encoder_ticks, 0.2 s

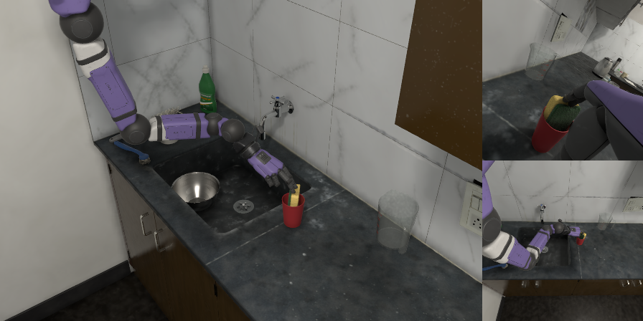R joints 21 8 84 50 -40 15, 424 -343 976, 26 -19 -95, 12 -97 23, 93, tips 15 -10 122, 24 104 119, 7 107 122, -9 31 78, -18 32 70. Torso joints 487. Base. Camera -428 -1358 2039, 46 67 -59, 81 -58 -3
2287,2140,3002,2611,1596,2218,93,15,-10,122,24,104,119,7,107,122,-9,31,78,-18,32,70,487,0,0,2048

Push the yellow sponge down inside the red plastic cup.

2293,2138,2957,2577,1625,2264,93,15,-10,122,24,103,119,7,105,123,-9,31,78,-18,32,70,487,0,0,2048
